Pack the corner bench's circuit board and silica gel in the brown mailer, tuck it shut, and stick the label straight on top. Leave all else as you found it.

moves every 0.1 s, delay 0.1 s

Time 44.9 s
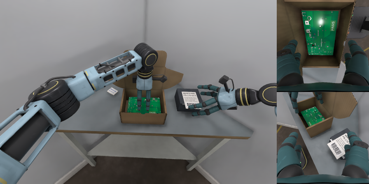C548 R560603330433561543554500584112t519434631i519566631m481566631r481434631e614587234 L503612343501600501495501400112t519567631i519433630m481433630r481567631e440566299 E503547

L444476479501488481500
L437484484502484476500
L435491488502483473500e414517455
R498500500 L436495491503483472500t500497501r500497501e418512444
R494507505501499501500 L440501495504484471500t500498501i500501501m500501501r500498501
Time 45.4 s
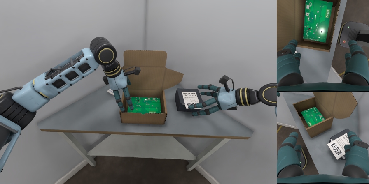C548 R560603330433561543554500584112t519434631i519566631m481566631r481434631e615587234 L480602335532595508516503401112t519568631i519433630m481433630r481568631e400573284 E503547

R489514513501498503500 L445506500505486471500
R488518528502495503500 L451514507507488470500
R490517541502492503500 L457519515509489471500
R495511550502490502500 L464521527509492474500
R496505550501490501500 L470520539508496478500
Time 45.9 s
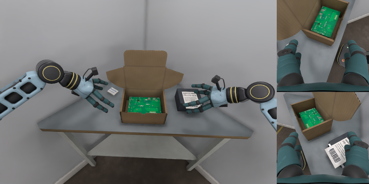C548 R557609341428558539548500588112t519434631i519566631m481566631r481434631e607593248 L459605338566571525536500407112t519566631i519434631m481434631r481566632e380574260 E503547

R487501539500492500500 L481514548506502485500
R475499525500495499500 L493508549503507492500
R470499511 L512502538501507497500
R472498503 L528499522501505500500
R483498499 L534499508501502501500
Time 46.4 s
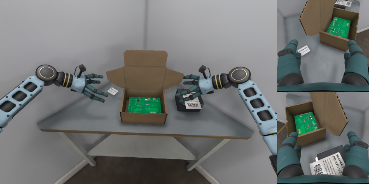C548 R549610354424558531539501592112t519434631i519566631m481566631r481434631e598593261 L455610356579557525531499405112t519566632i519434631m481434631r481566632e391582270 E503547

L530499500
R498499498 L519499498
L509499499500500500500
hold
hold
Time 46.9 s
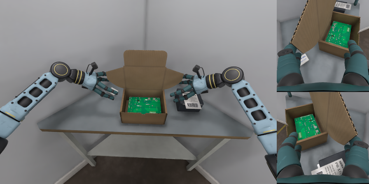C548 R545610354425557532539500592112t519434631i519566631m481566631r481434631e597593261 L465610358578557524529500404112t519566632i519434631m481434631r481566632e394584273 E503547

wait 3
R501499499
L501500499
R501499499
hold
hold
R495500490500507500500
R489501481500515500500
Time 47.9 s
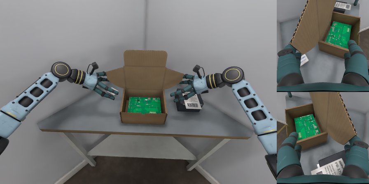C548 R546610354425557532539500592112t519434631i519566631m481566631r481434631e597593261 L465610358578557524529500404112t519566632i519434631m481434631r481566632e394584273 E503547

R483501472500522500500
R479501468500526500500
R474501466501526500500
R471501467501524501500i500498501 L500500498500499500500
R469500469501518501500i500497501 L504500492500492500500
